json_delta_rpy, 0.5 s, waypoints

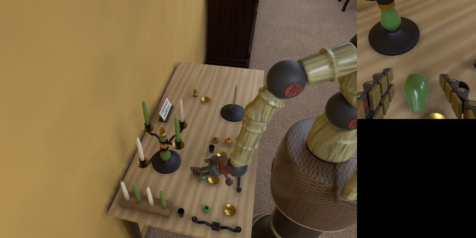R 511 56 99, 62 -34 -71, -47 -88 1, 73. Base. Camera 291 799 1177, 28 -66 -70, -94 -35 -5

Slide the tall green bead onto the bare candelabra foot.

{"arm": {"position": {"x": 11.4, "y": -5.6, "z": -62.3}, "rotation": {"roll": 0.2, "pitch": -0.1, "yaw": 1.1}}}
